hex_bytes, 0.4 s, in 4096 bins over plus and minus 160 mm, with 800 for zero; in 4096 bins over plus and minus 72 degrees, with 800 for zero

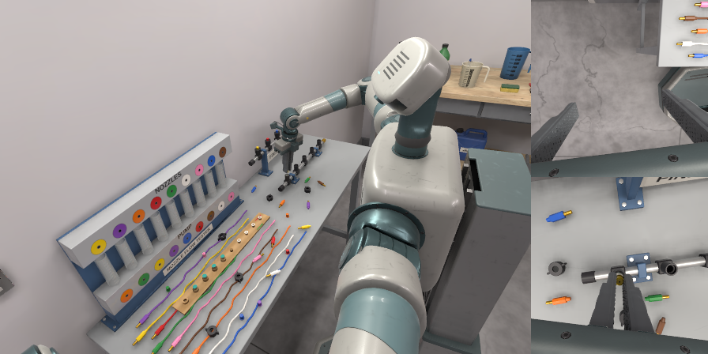R 32 780 1171, -9 99 11, 75 0 67, 11. L -290 616 141, 0 100 0, 40 0 91, 128. Base. Camera 876, -5 57 82, 100 9 0

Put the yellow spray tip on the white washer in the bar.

7FA7EE8238007FF806EED800800800800800800000800800800
